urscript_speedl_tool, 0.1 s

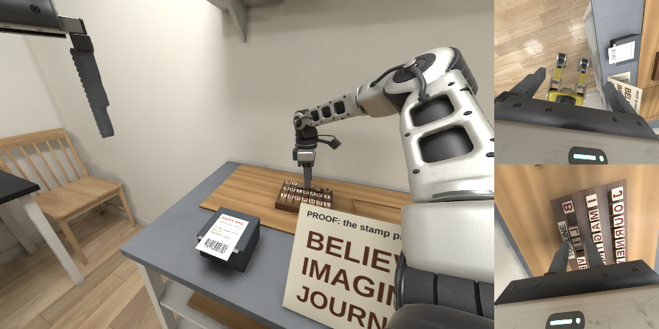R 214 315 536, 16 98 -7, -39 0 -92, 32. L -191 40 141, 0 100 0, 78 0 62, 110. Base. Camera 396, 0 43 90, 100 0 0

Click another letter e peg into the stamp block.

speedl(in_tool([0.189, 0.053, 0.021, -0.01, -0.05, 0.29]), a=5) # right
rq_move(181) # right
speedl(in_tool([0.000, 0.000, 0.000, 0.00, 0.00, 0.00]), a=5) # left
rq_move(0) # left
set_base([0.000, 0.000, 0.00])
